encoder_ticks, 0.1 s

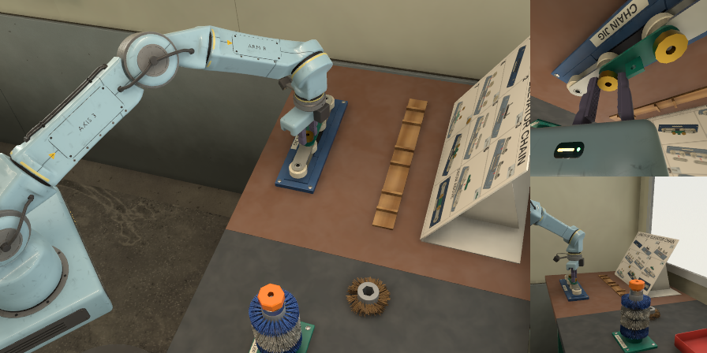R joints -16 67 -34 58 -124 -76 -103, 735 27 67, 0 0 -100, 95 31 0, 26. Torso joints 581. Base. Camera 245 -833 1056, 26 61 -75, 87 -49 -10
1862,2809,1659,2710,639,1188,881,26,581,0,0,2048

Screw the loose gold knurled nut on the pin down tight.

1856,2819,1623,2709,681,1174,1152,0,581,0,0,2048
